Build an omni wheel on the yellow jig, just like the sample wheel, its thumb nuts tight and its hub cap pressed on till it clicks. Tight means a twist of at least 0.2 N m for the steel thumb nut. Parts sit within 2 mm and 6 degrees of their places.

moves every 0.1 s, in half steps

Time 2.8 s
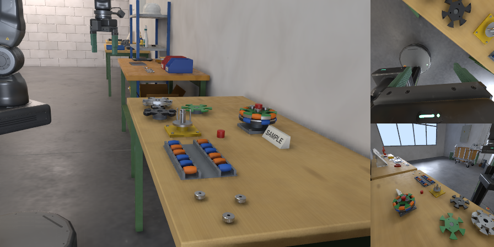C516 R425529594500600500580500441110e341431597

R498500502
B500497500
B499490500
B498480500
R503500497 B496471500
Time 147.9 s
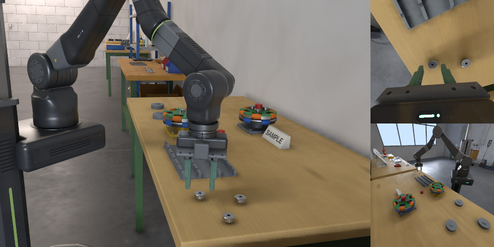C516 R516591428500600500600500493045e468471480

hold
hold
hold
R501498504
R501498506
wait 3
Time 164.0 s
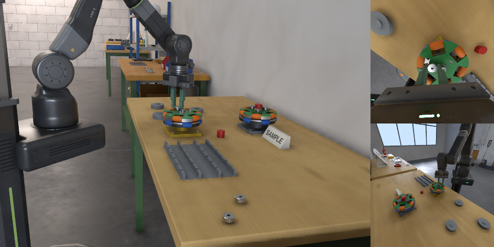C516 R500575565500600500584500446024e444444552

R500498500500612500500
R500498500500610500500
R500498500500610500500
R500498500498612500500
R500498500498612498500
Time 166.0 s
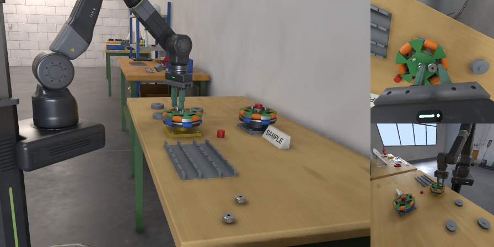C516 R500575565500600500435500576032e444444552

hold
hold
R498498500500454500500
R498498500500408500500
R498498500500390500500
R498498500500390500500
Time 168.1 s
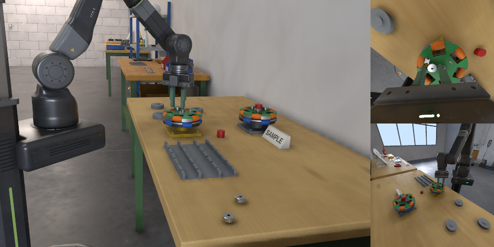C516 R500575565500600500595500469032e443444552

R498500500500388500500
R498498500500388500500
R498498500500390500500
R498498500500390500500
R498498500500390500500
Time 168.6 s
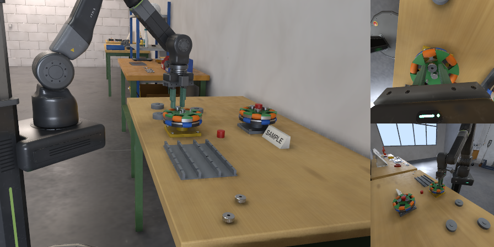C516 R500575565500600500574500567032e444444553

R498498500500390500500
R498500500500396500500
R498500500500434500500
hold
hold
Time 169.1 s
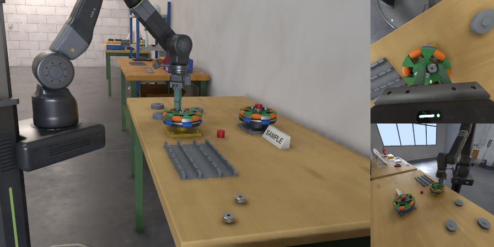C516 R500575565500600500513500599032e444444553

R498498500500500498486
hold
hold
hold
hold
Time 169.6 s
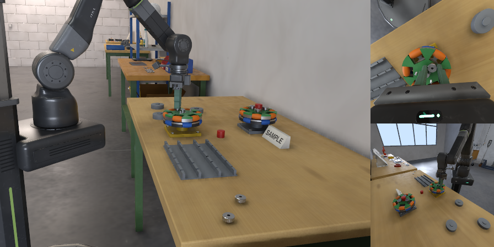C516 R500575565500600500513500599024e443444553

hold
R498498500500508500500
R498498500500546500493
R498498500500588500504
R498498500500608500500
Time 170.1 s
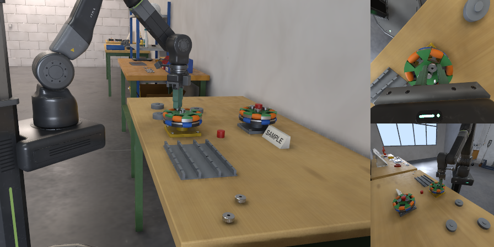C516 R500575565500600500546500589023e443444553

R498498500500610500500
R498498500500610500500
R498498500500612500500
R498498500500612500500
R498498500500610500500
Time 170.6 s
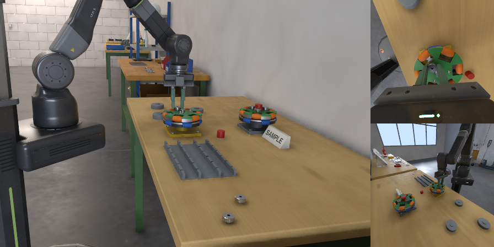C516 R500575565500600500600500505024e444444553

R498498500500610498500
R498498500500612498500
R498498500500612500500
R498498500500612500500
R498498500500610500500
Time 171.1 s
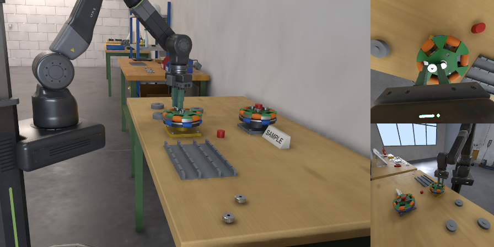C516 R500575565500600500554500416024e444444553

R498498500500610500500
R498498500500612498500
R498498500500612498500
R498498500500610500500
R498498500500610500500
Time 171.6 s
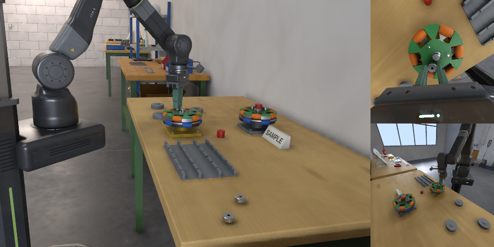C516 R500575565500600500455500411024e443444553

R498498500500612500500
R498498500500612500500
R498498500500610498500
R498498500500610498500
R498498500500612500500
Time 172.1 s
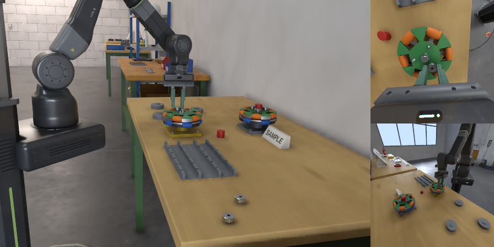C516 R500575565500600500400500494024e443444553

R498498500500612500500
R498498500500610500500
R498498500500602500514
R498498500500564500508
R498498500500524500500
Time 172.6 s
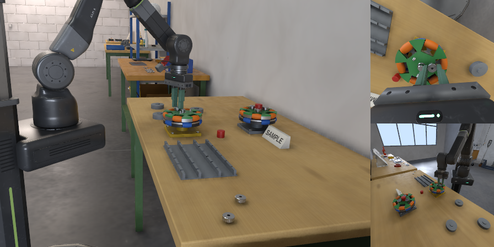C516 R500575565500600500433500575031e444444553

hold
hold
hold
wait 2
R498498500500454498500
R498498500500406498500
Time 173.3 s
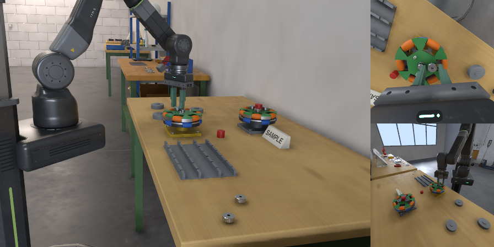C516 R500575565500600500419500559032e444444553

R496498499500390500500
R496498499500390500500
R498498500500390500500
R498500500500388500500
R498500500500388500500
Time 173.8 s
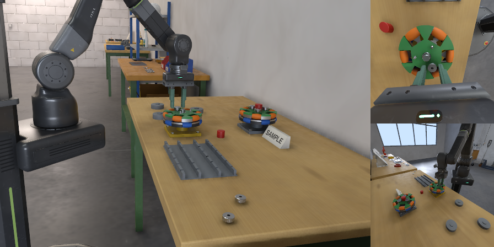C516 R500575565500600500409500459032e443444553

R498498498500390500500
R498498498500390500500
R498498500500390500500
R498498500498390500500
R498498500498388500500
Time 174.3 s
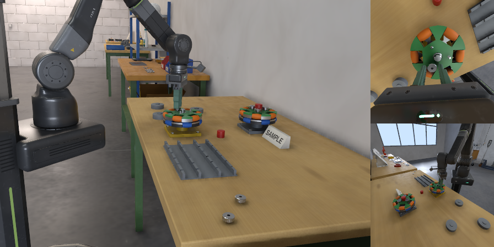C516 R500575565500600500489500401032e443444552

R498500500500388500500
R498500500500390500500
R498498500500390500500
R498498500500388500500
R498498500500388500500
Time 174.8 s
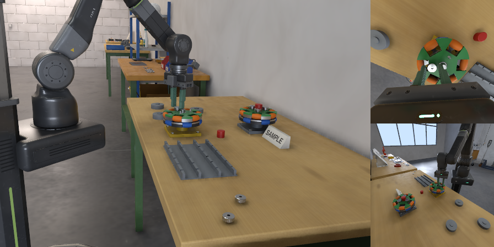C516 R500575565500600500581500441032e443444552

R498500500500390500500
R498498500500390500500
R498498500500390500500
R498498500500390500500
R498500500500388500500
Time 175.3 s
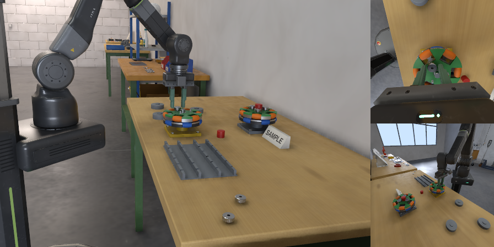C516 R500575565500600500592500540032e444444552

R498500500500388500500
R498498500500390500500
R498498500500390498500
R498498500500396498500
R496498499500434500500
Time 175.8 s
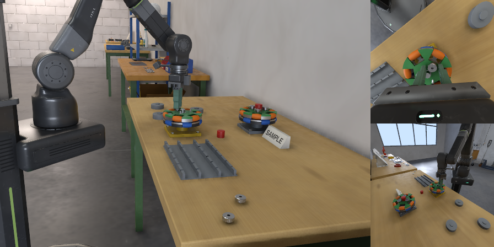C516 R500575565500600500517500599032e443444552

hold
hold
R498500500500500500486
hold
hold
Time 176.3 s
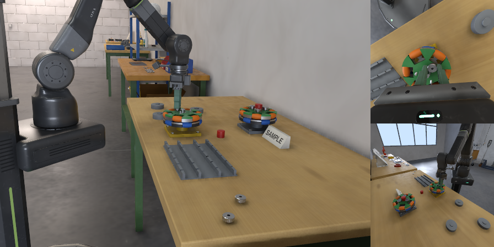C516 R500575565500600500513500599024e444444553

R498498500
R498498500500508500500
R498498500500548500493
R498498500500588498504
R498498500500606498500
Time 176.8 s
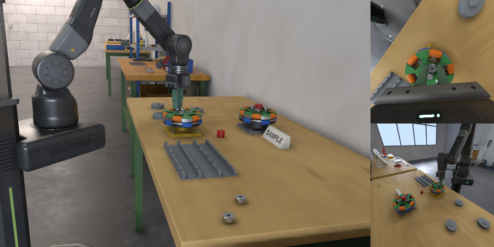C516 R500575565500600500554500584024e443444553

R498498500500610500500
R498498500500612500500
R498498500500612500500
R498498500500612500500
R498498500500610500500
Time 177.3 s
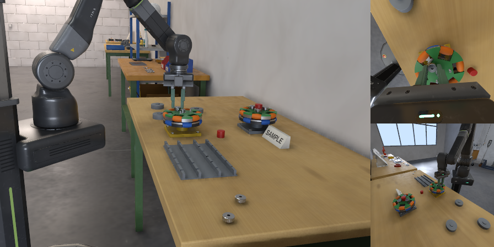C516 R500575565500600500600500495024e443444553

R498498500500610500500
R498498500500612500500
R498498500500612500500
R496498499500610500500
R496498499500610500500
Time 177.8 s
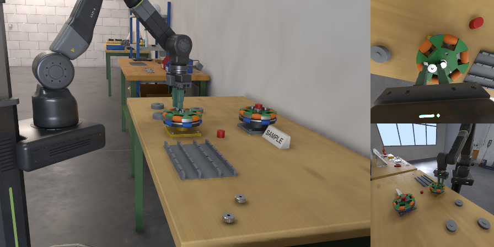C516 R500575565500600500546500411024e444444553

R496498499500612500500
R496498499500612500500
R496496499500610500500
R496496499500610500500
R498496500500612500500
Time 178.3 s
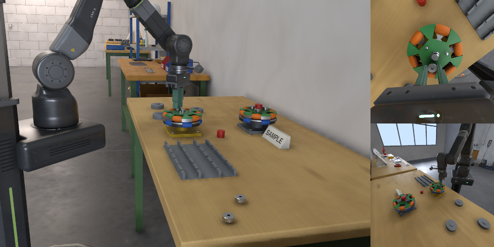C516 R500575565500600500446500416024e444444553

R498496500500612500500
R498496500500610498500
R498496500500610498500
R498496500500612500500
R498496500500612500500
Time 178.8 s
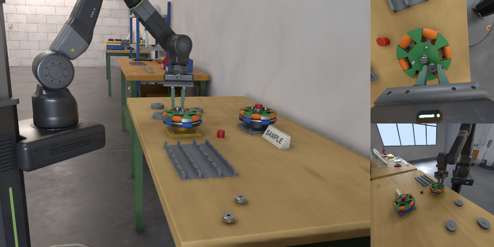C516 R500575565500600500400500505024e444444553

R498496500500610498500
R498496500500610498500
R498498500500604500515
R498500500500566500508
hold
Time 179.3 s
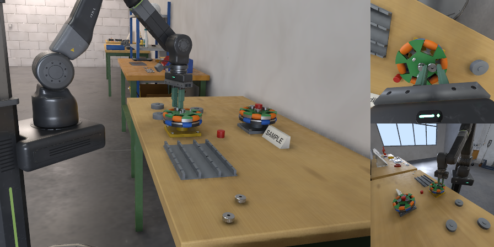C516 R500575565500600500435500576024e443444552

hold
hold
R496498499500500500500
hold
R498498500
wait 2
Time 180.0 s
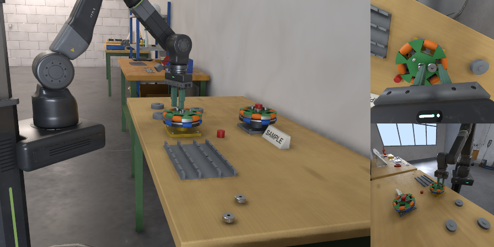C516 R500575565500600500435500576032e443444552

hold
R498498500500456500500
R498498500500414500500
R498500500500398500500
R498500500500398500500
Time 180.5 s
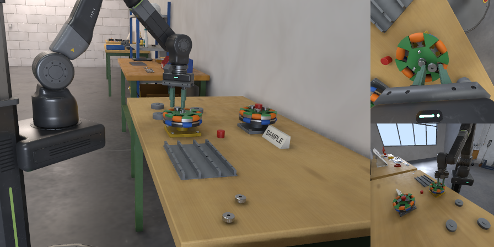C516 R500575565500600500403500525032e443444553

R498498500500396500500
R498498500500396500500
R498498500500398500500
R498498500500398500500
R498498500500396500500
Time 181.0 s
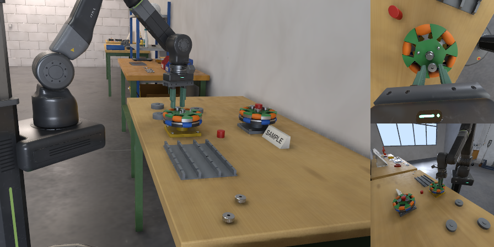C516 R500575565500600500425500434032e443444553

R498500500500396500500
R498500500500398500500
R498498500500398500500
R498498500500396500500
R498498500500396500500
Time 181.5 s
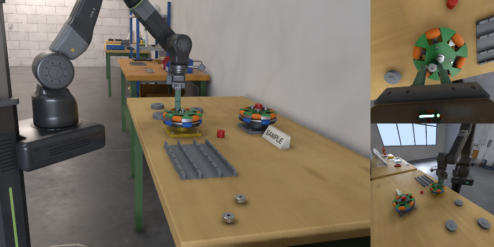C516 R500575565500600500513500401032e443444552

R498500500500396500500
R498498500500398500500
R498498500500398500500
R498498500500396500500
R498500500500396500500
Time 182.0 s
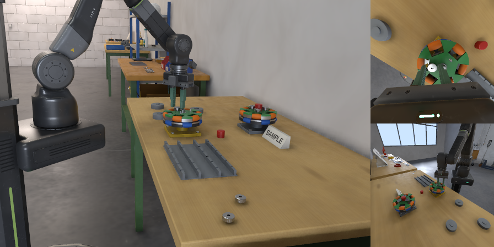C516 R500575565500600500589500455032e444444552

R498500500500398500500
R498498500500398500500
R498498500500396500500
R498498500500396498500
R498498500500404498500
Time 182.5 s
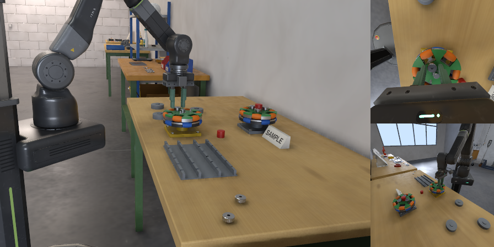C516 R500575565500600500588500548032e444444553

R496498499500440500500
hold
hold
R498500500500500500486
hold
hold
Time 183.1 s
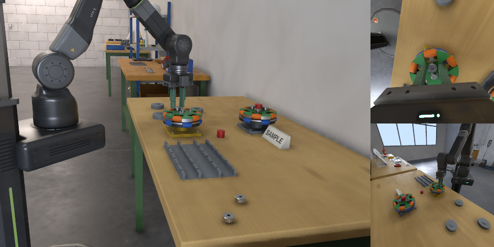C516 R500575565500600500578500563032e444444553

hold
hold
hold
R498498498500508500500
R498498498500542500493
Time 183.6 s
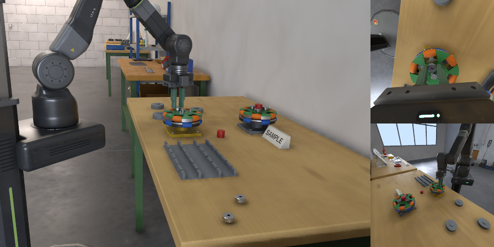C516 R500575565500600500582500557024e444444553

R498498500500578500504
R498498500498594500500
R498498500498596500500
R498498500500598498500
R498498500500598498500
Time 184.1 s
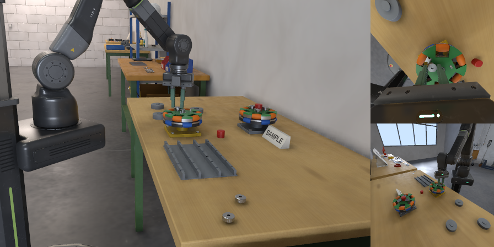C516 R500575565500600500596500473024e443444553

R498498500500598500500
R498498500500598500500
R498498500500598500500
R498498500500598498500
R498498500500598498500
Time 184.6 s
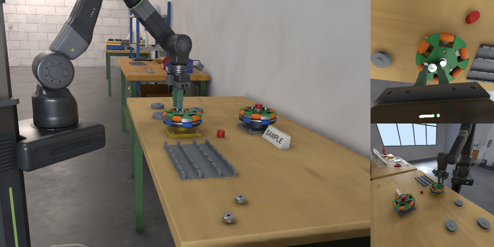C516 R500575565500600499536499407024e443444553

R498498500500592500515
R498498500502556500508
R498500500502520500500
hold
hold
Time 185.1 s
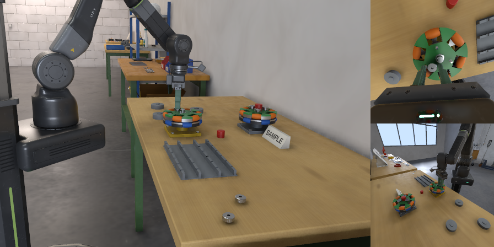C516 R500575565500600500502500400032e444444552

R498498500
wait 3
R498506500
R498510500498500500483
R498508500
hold
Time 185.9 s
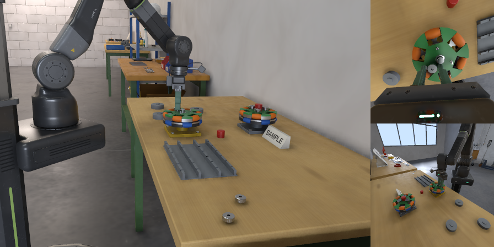C516 R500577565500600499502499400032e445445553

hold
hold
hold
R496498499502506498500
R496498499502538498500
R496498499500572500500
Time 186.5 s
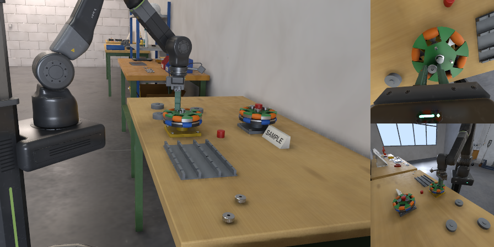C516 R500577565500600500491500400023e444444553

R496498499500588500500
R496498499500592500500
R498498500500592500500
R498498500500590500500
R498498500500590500500
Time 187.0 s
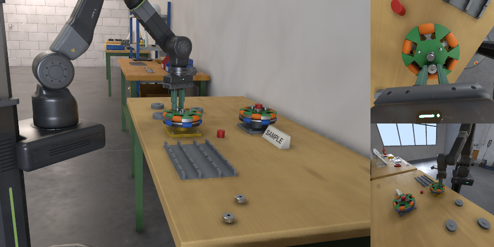C516 R500577565500600500419500441023e445444553

R498498500500586500500
R498498500500554500500
R498498500500520500500
hold
hold
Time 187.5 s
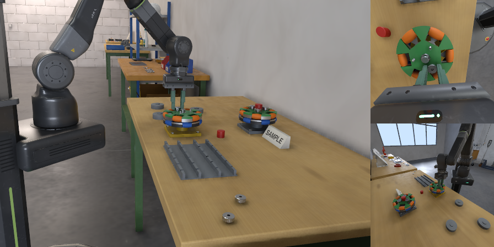C516 R500577565500600500403500477024e445445553

R498498500500502498515
R498498500500502498508
R498498500500502500500
hold
hold
